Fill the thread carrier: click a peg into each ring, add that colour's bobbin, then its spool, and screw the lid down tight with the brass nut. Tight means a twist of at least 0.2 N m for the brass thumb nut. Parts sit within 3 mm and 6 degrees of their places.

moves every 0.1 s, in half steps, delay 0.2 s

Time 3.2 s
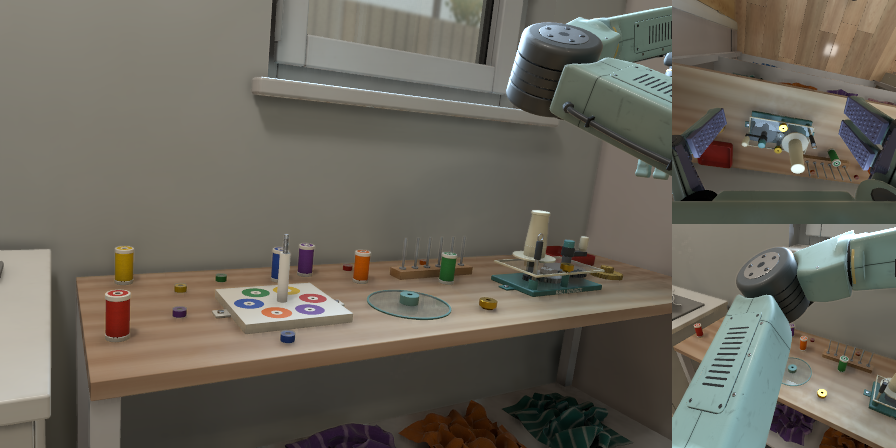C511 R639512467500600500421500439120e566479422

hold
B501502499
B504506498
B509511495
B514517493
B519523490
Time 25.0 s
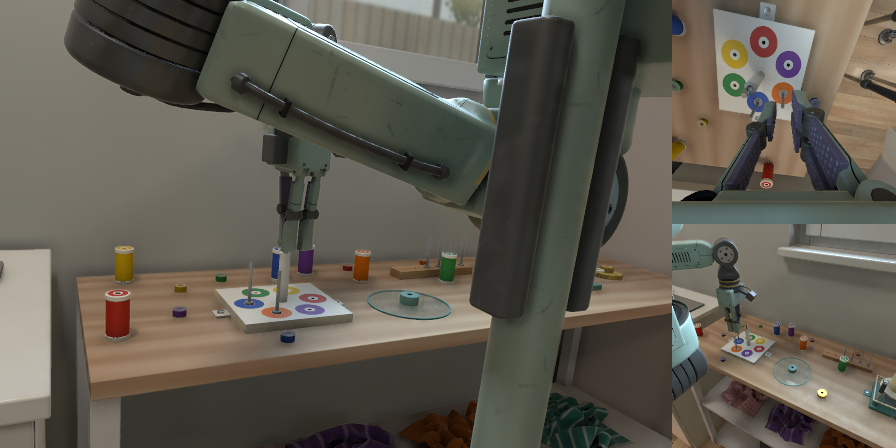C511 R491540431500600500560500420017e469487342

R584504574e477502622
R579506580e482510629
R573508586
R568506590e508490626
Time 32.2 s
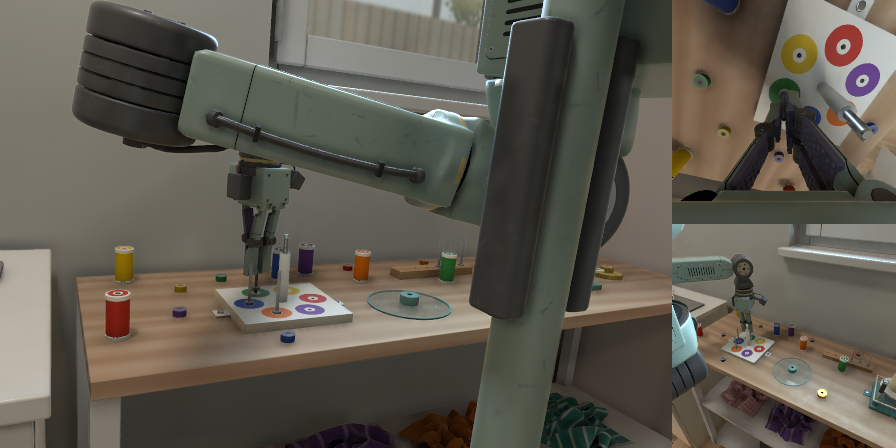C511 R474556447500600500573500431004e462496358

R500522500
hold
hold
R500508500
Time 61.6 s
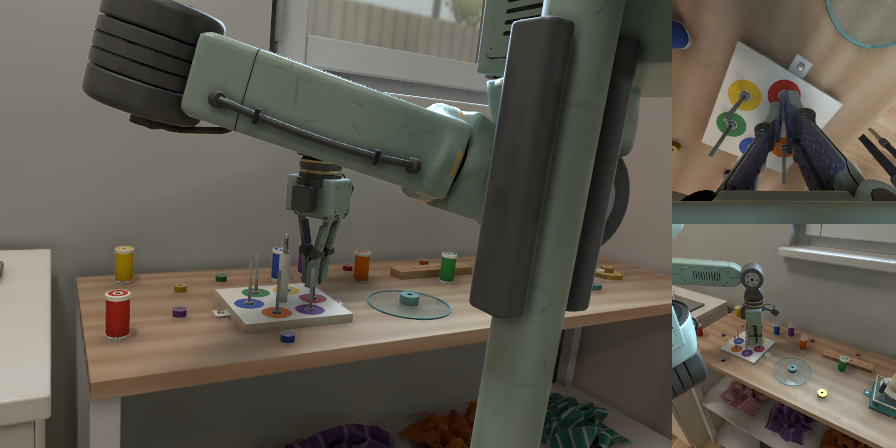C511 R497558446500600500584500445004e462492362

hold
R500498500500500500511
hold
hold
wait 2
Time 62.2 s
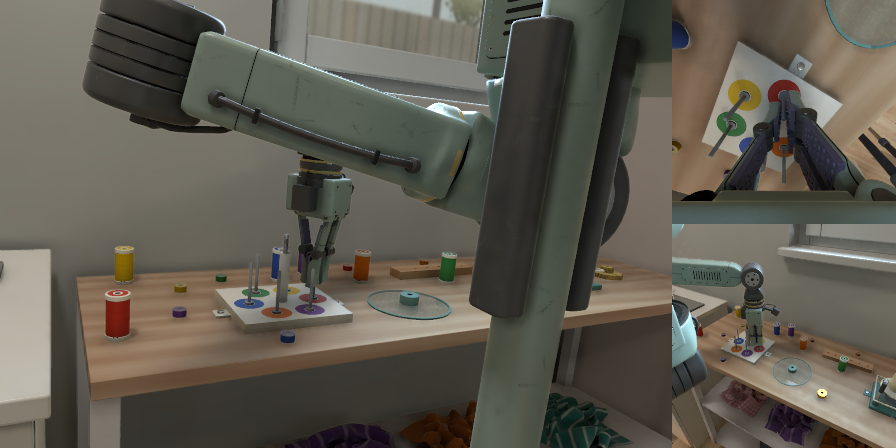C511 R497558446500600500584500445009e462492362

hold
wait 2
R500474500
R497446500
R492414501
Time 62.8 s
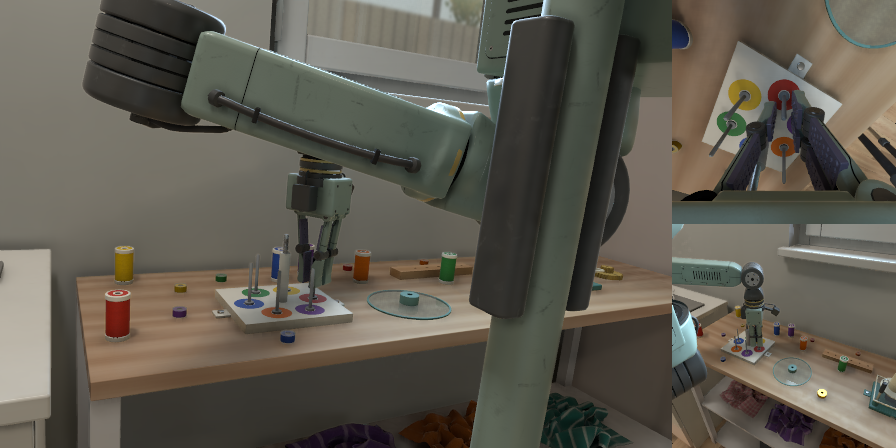C511 R497558446500600500584500445017e462492362

R483400501
R455406506500498500500
R427432511500496500517
R403476515500494500500
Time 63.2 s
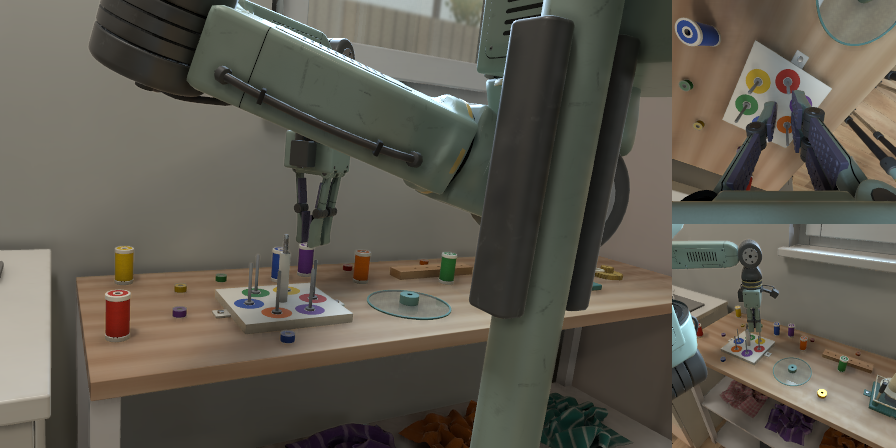C511 R494540446500600500584500445017e464485361

R392514516500494500500
R390544514
R393556514499496502500
R399562514499494502500
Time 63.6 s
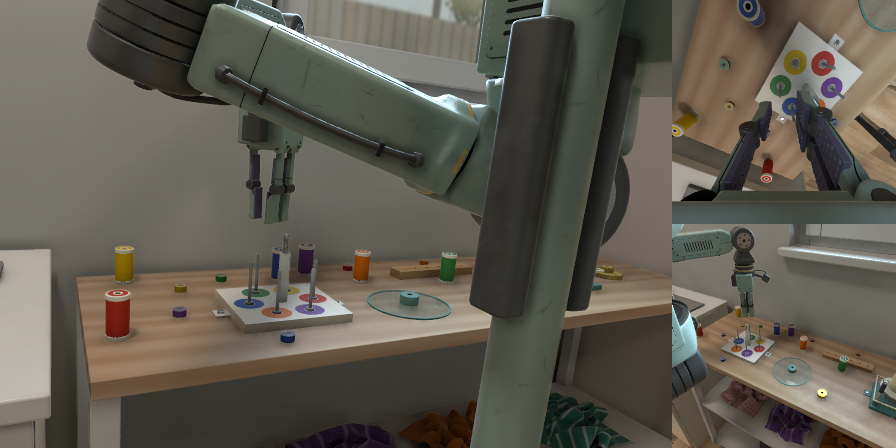C511 R475536449500600500586500449032e465485359

R402564513
R409570514502496501500
R421572512502496501500
R449564507
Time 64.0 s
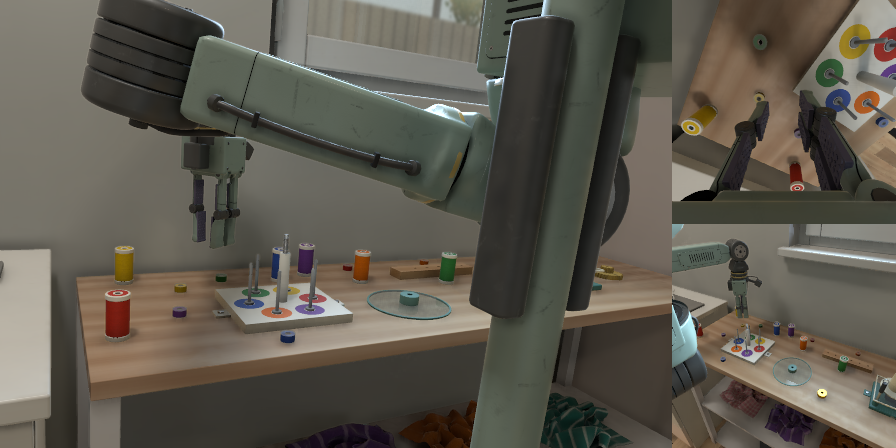C511 R454548452501600499587499451034e462493362

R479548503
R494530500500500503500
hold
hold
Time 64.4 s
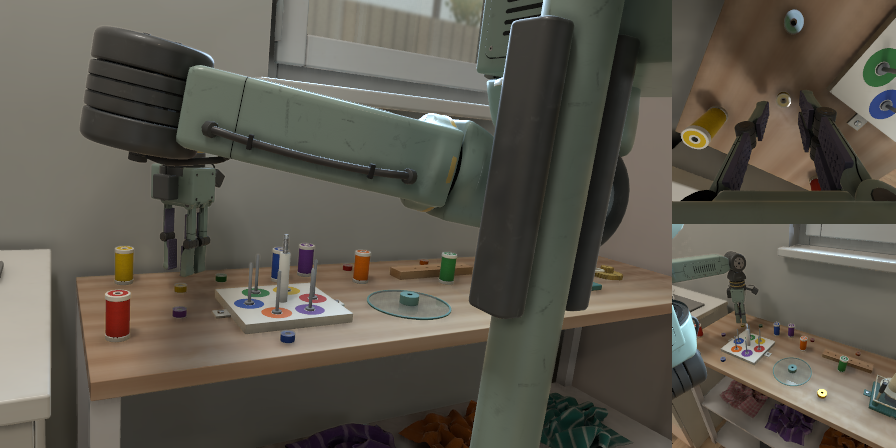C511 R445560453501600500588499452034e461499364

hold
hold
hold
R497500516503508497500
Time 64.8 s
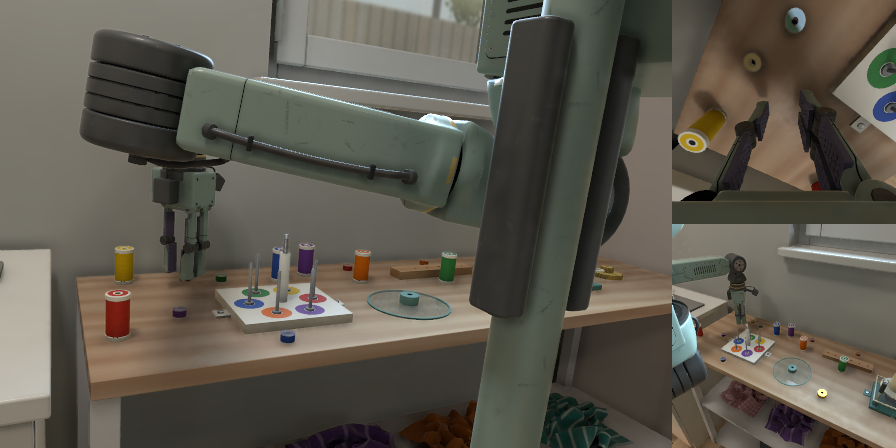C511 R445560453500600500588500452034e461500364

R494498534507518495500
R492498556508528494500
R491500563511532493500
R491500553510528495500
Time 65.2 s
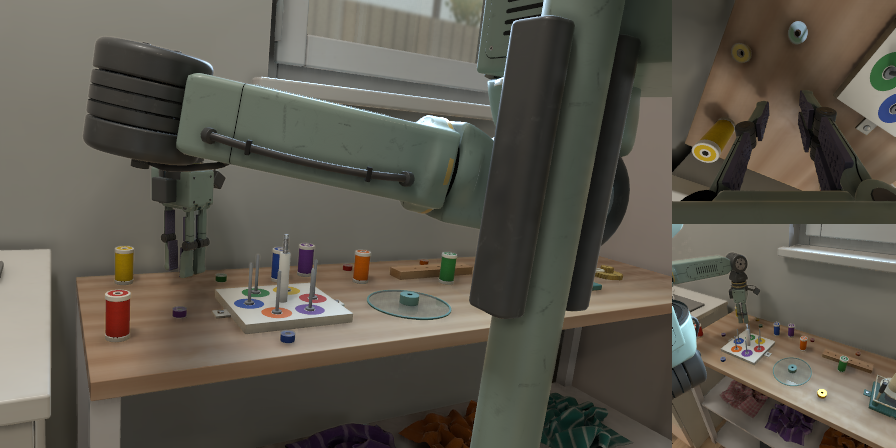C511 R444560457502600503584499446034e460501366

R493500536508520497500
R496498520
hold
hold
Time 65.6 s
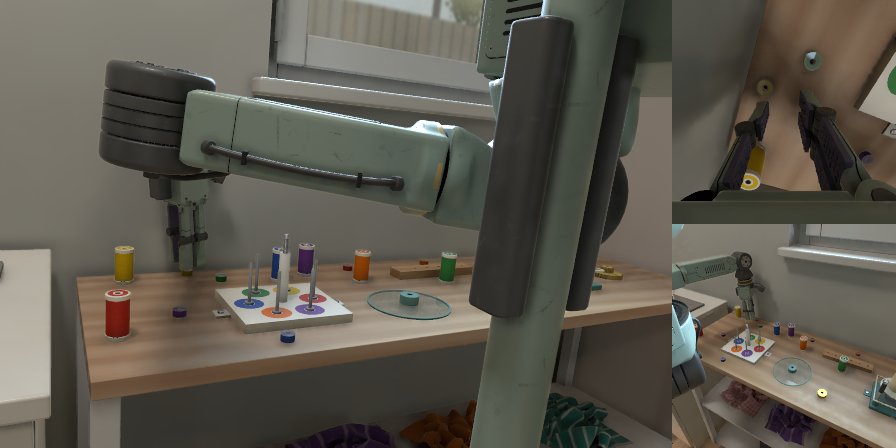C511 R443560467507599507573500432034e459504374

R501500498500500500500
R501500498500504500500
R504494501503518503500
R510488503506536508500
R516488506508552512500
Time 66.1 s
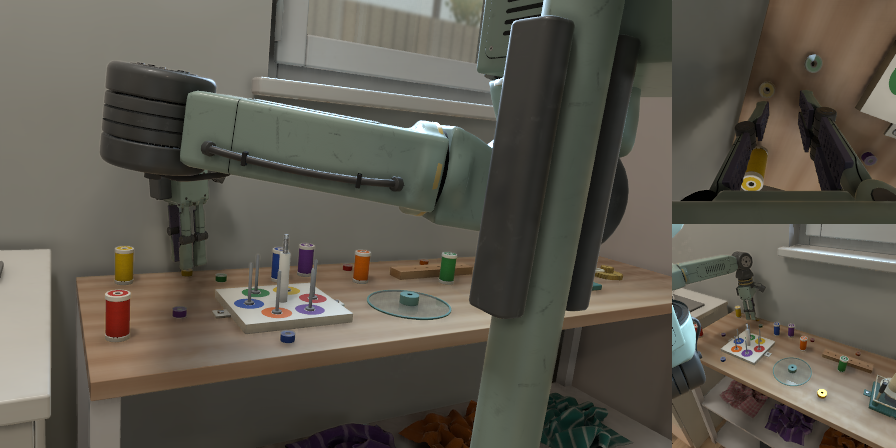C511 R443560467507599507572500431034e459504375

R519494506507564516500
R515496507507568516500
R510496506504568517500
R506496508504570517500
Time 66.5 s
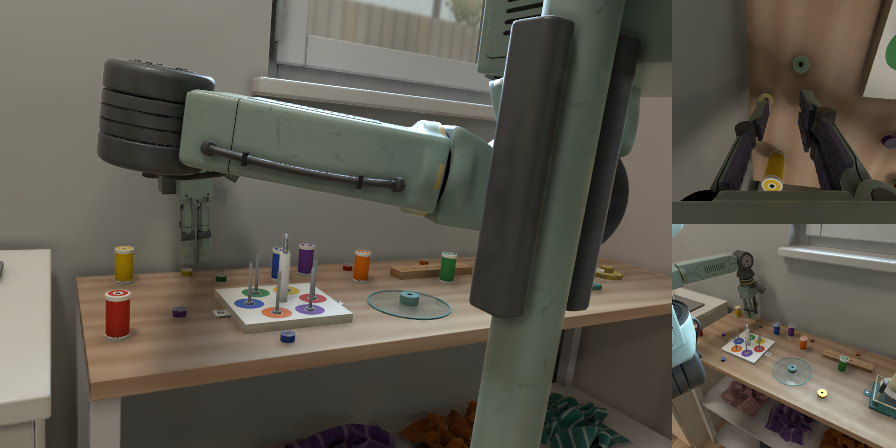C511 R446558468502599511545509411034e459504373

R505498510503568518500
R501498508504570520500
R498498509502568520500
R492496509500568521500
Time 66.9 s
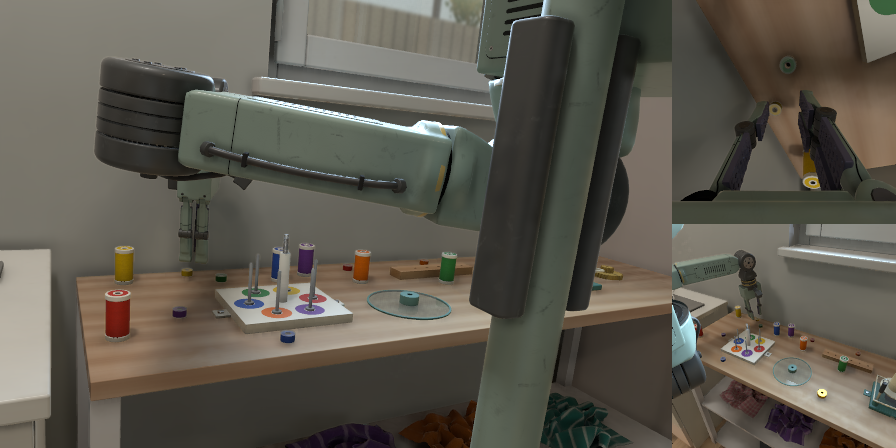C511 R447557470496599514497514401034e459504372

R489498509497568521500
R484498510497568521500
R482498511497566521500
R485508508499550517500
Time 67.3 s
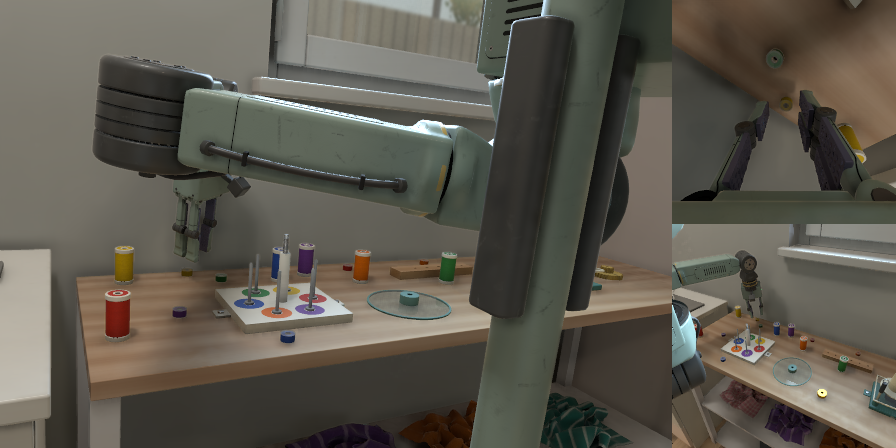C511 R446557472489598518450510414034e460503371

R490518505498534511500
R495516503
R497508500500506503500
hold
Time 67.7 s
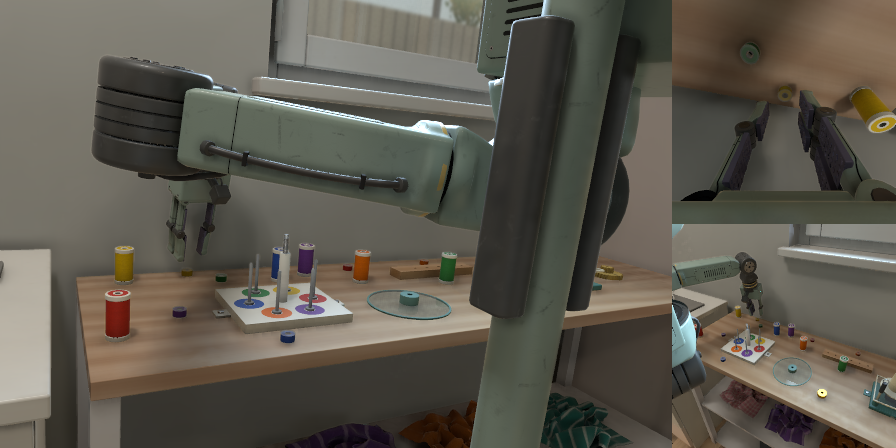C511 R443558473485596521421501438034e460504370

hold
R500514500
R500528500
R501534498
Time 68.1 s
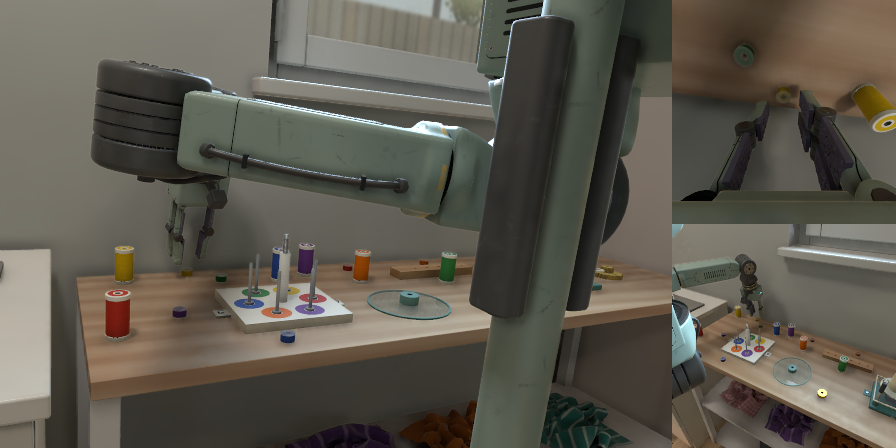C511 R443559473484596522420500441034e459504370

R501528498e498522499
R500516500
hold
hold
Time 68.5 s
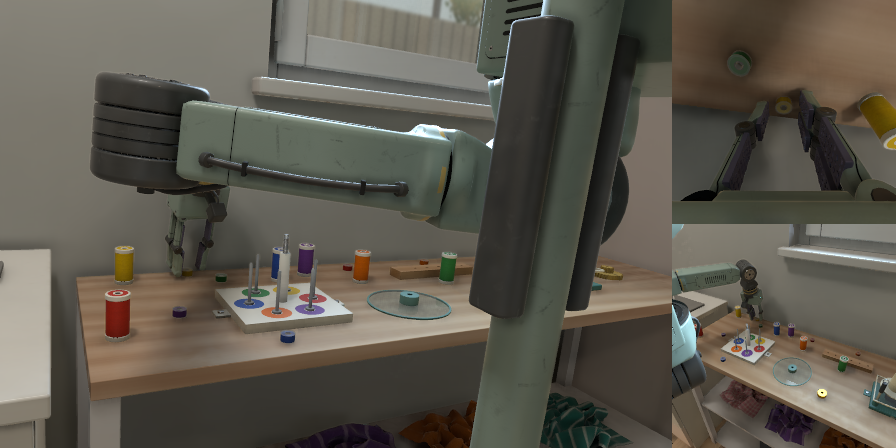C511 R443565473484596522420500440034e459508370

R500500500500500500480
hold
hold
hold
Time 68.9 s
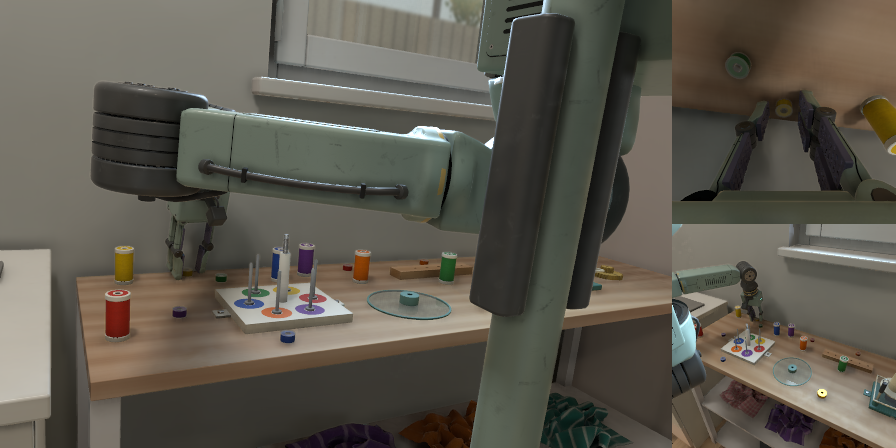C511 R443566473484596522420500440031e459509370

hold
hold
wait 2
R500488500
R504474498500498500500
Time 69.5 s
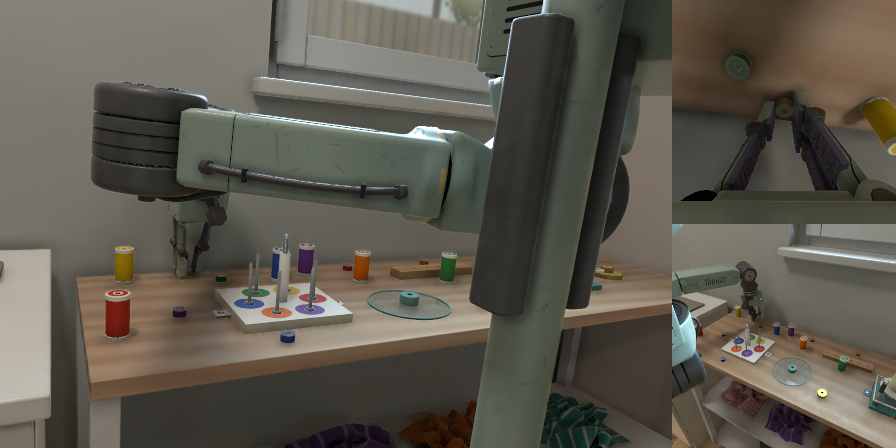C511 R443566473484596522420500440018e459509370

R523458488498488499500
R549448479498474499500
R574450469497462497500
R588460462497458497500
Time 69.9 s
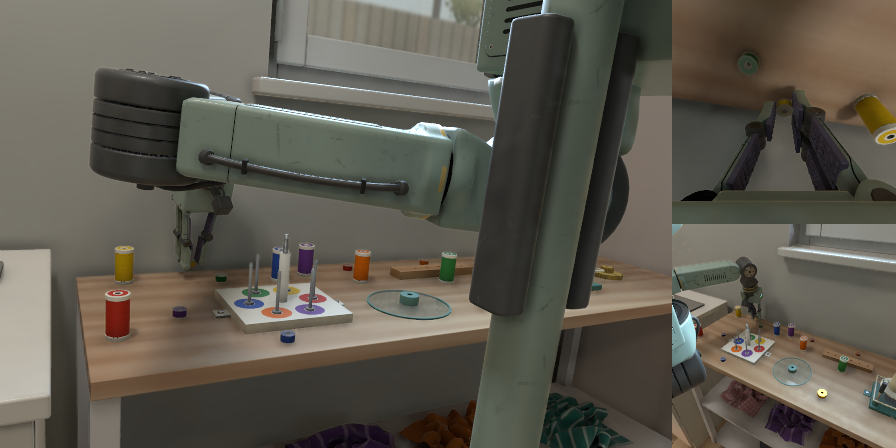C511 R446560472483596521423500436018e459506369

R595466460497454497500
R595466460498452499500
R598464460498452499500
R595466460500454500500
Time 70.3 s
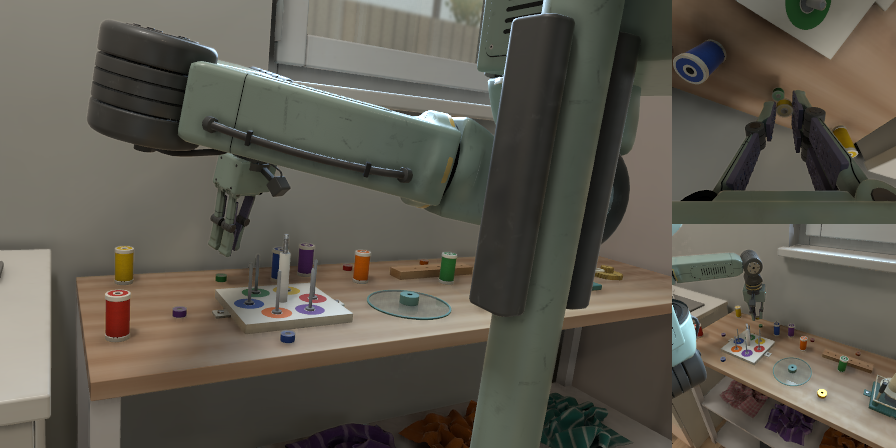C511 R463551465478597514446500416018e461498367

R589470463500456500500
R582474465500458500500
R555492476500472500500
R532510488500484500500
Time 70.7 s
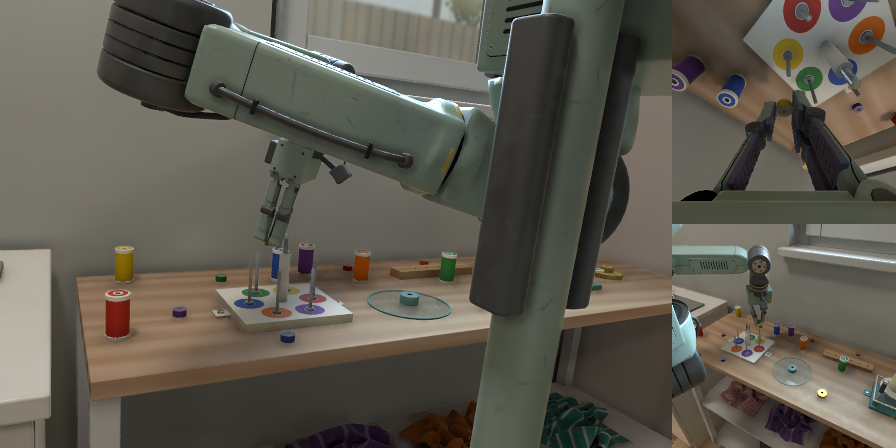C511 R482545457474596507475500403018e462489368

hold
R504506501498498499500
R500500500
hold
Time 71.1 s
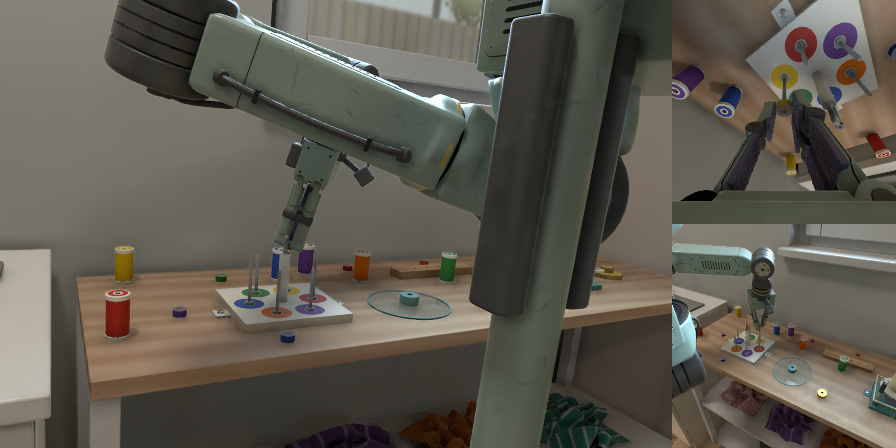C511 R488545454473596504486500401018e463486371

R500502500
R500510500
R502520501
R502534501
R500544500
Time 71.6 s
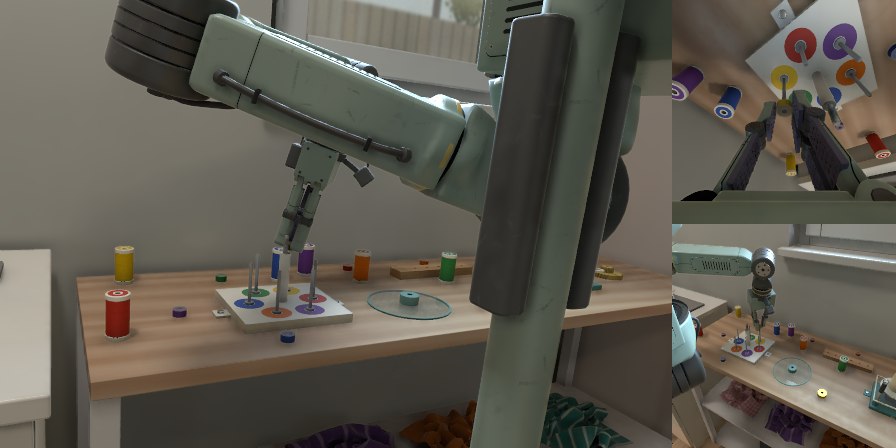C511 R488546454474596504486500401018e463486371

R500554500
R500558500
R501548498
R500530500
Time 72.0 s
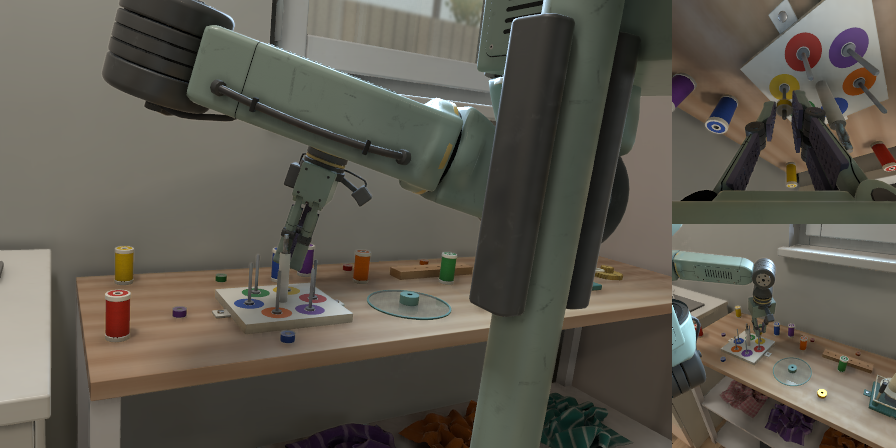C511 R488555454474596504486500401018e462490372

R500514500
hold
hold
R500502500500500500511
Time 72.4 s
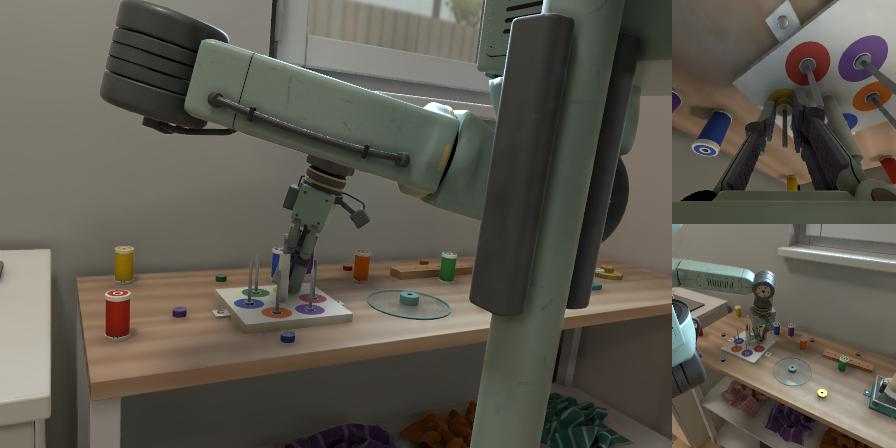C511 R488562454474596504485500401018e461493373

hold
hold
hold
hold
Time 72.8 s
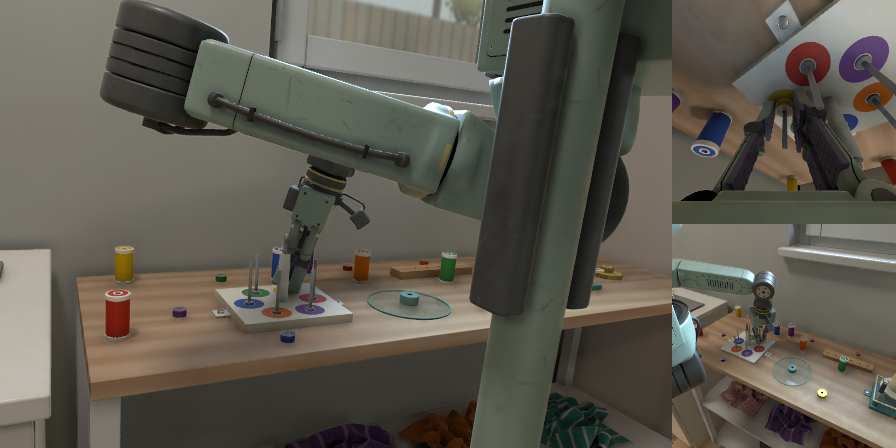C511 R488562454474596504485500401024e461493373

hold
R498476499e501498496
R498452499e505484494
R494422500500498500500e508468488
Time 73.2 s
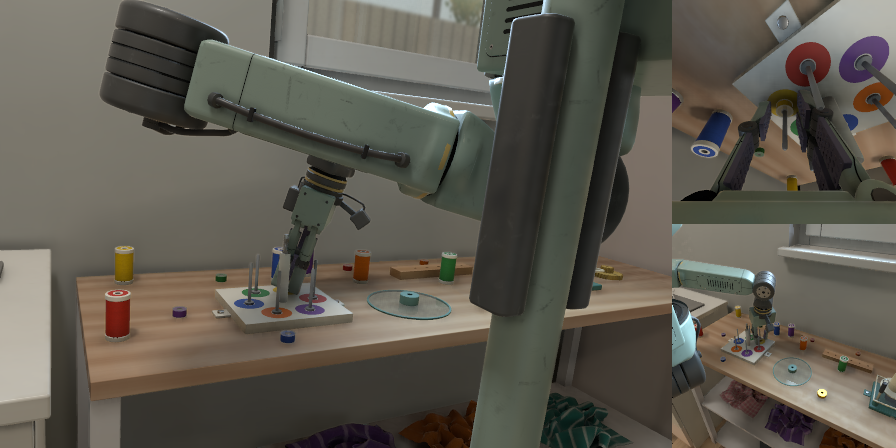C511 R488562454474596504485500401029e461493373

R486408504501496498500
R459412507501488493500
R434434507502480489505
R415470488503472484500
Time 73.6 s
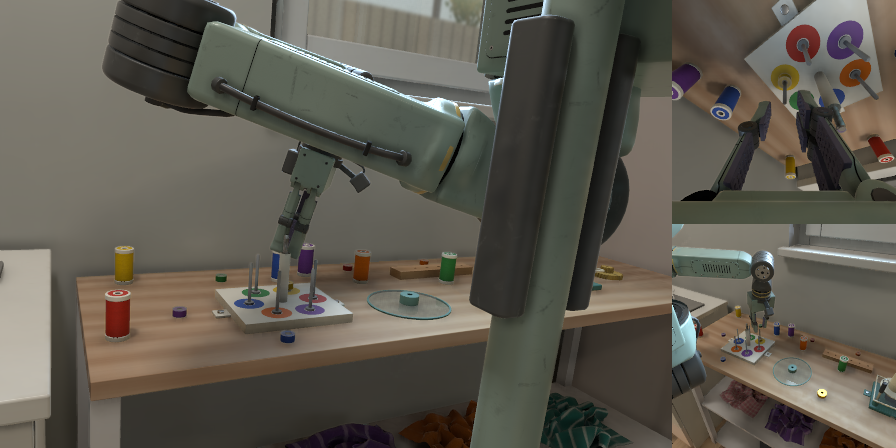C511 R486546455474597504487501401029e463488371

R411504463504468483500
R417532440504466483500
R431544430503470484500
R440552422499470486500
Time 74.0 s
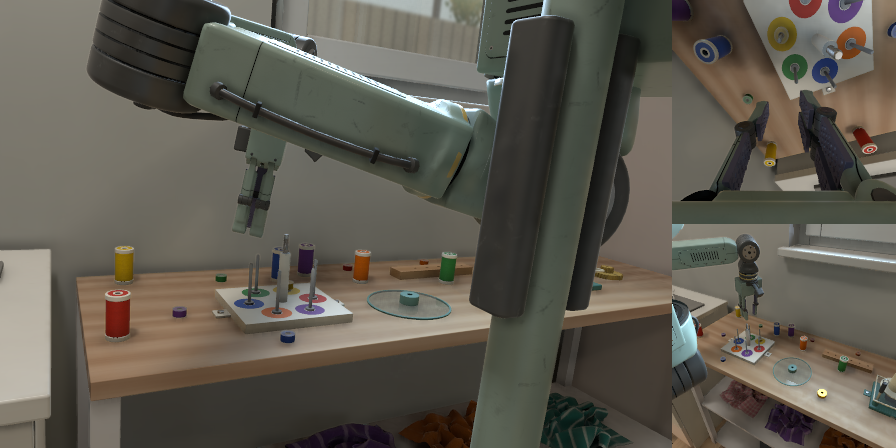C511 R470541450485599502507503400034e463489362

R447554423500472487500
R452554427499474489500
R457550434499478489500
R471544454498486493500
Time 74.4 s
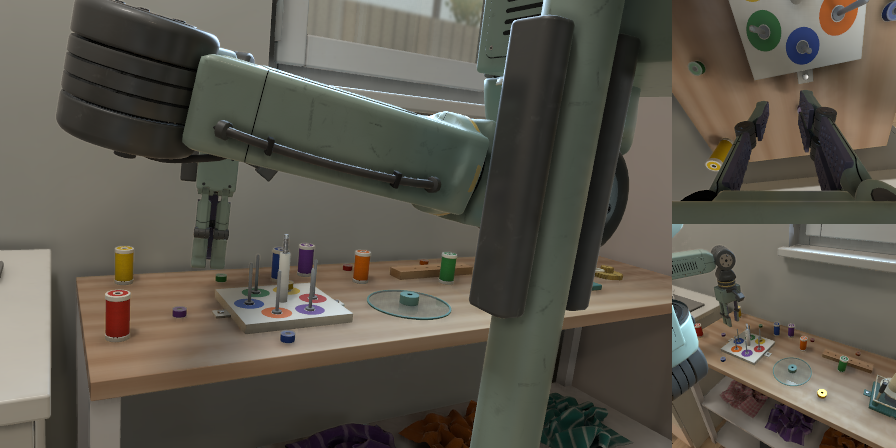C511 R457552435495600501528503404034e465497346

R485536477498492496500
R495520493
R498508499
hold
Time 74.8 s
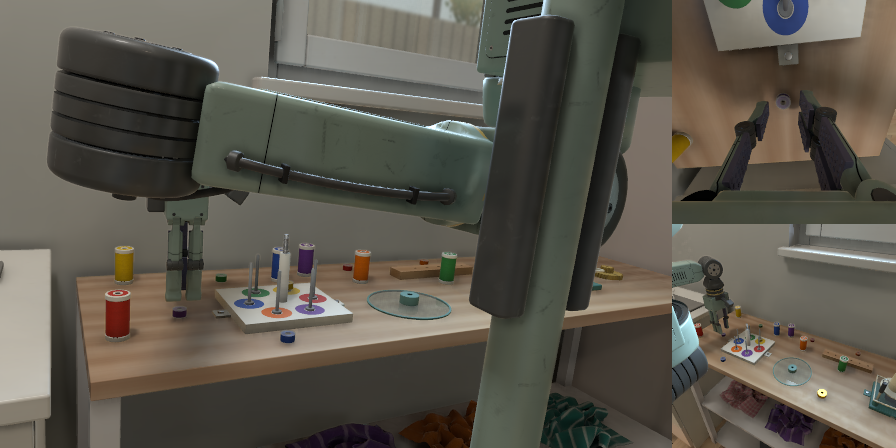C511 R452560427500600500537500407034e467503338

hold
R500514503
R500528503
R500534503
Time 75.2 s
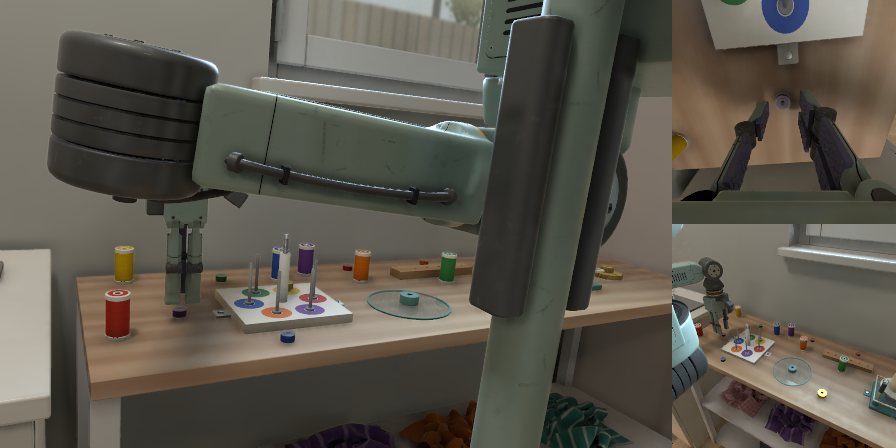C511 R452561427500600500537500407034e467504338

R500526500
R500514500
R500506500
hold
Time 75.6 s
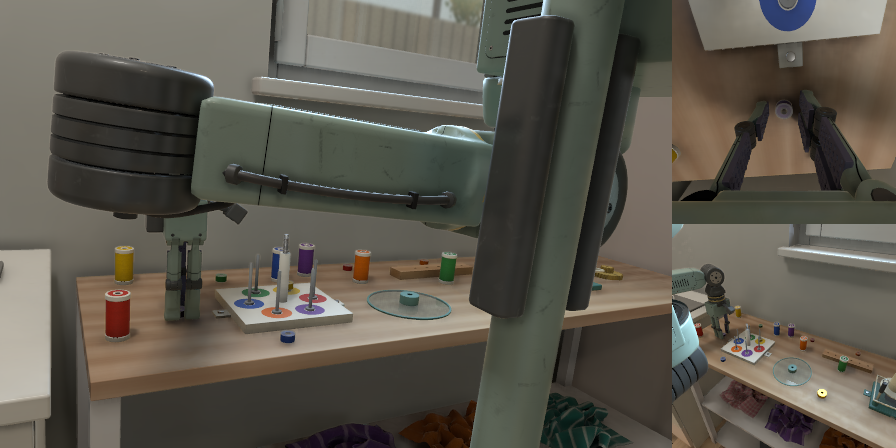C511 R452567427500600500537500407034e467506338

R500500500500500500480
hold
hold
hold
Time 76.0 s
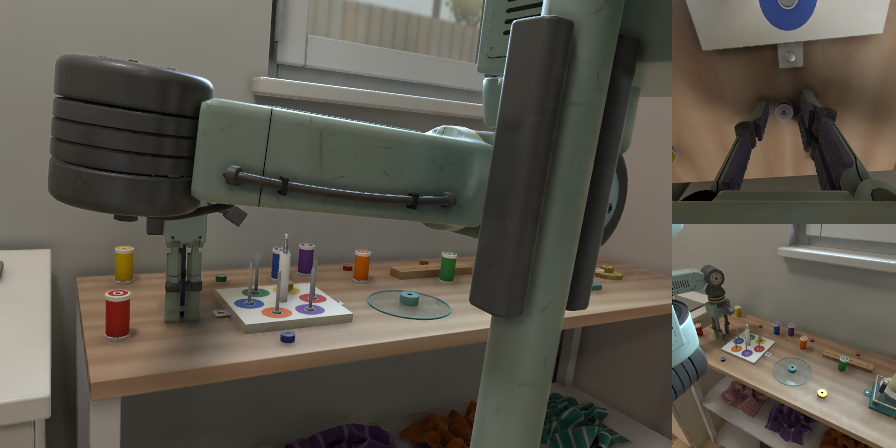C511 R452567427500600500537500407033e467507338

hold
hold
hold
hold
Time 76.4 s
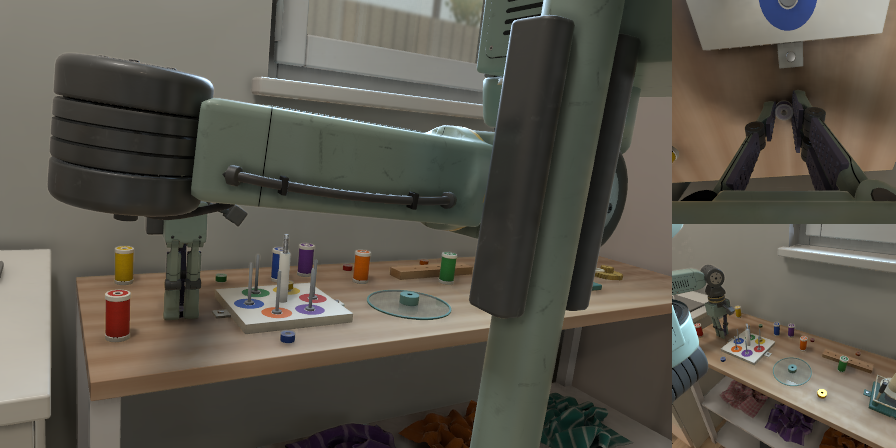C511 R452567427500600500537500407018e467507338

R500488500
R504474498
R526454491
R550440482
R572432477
R583434479
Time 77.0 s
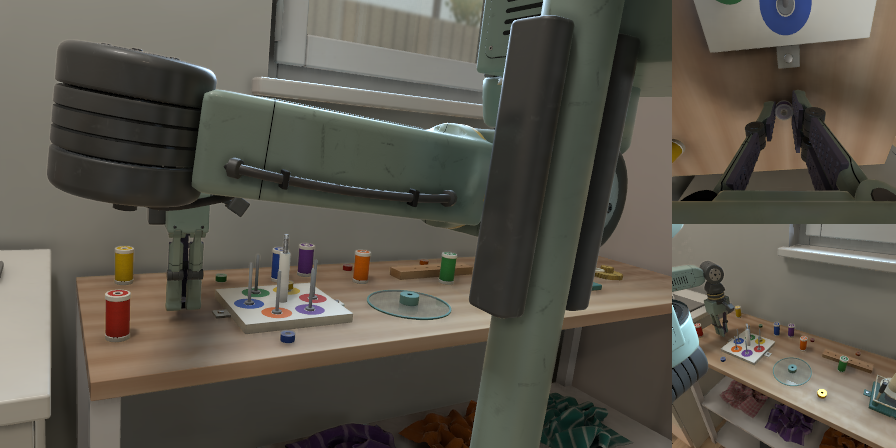C511 R454562427500600500537500407018e467504337

R593442490
R597450504
R598464521
R599476535
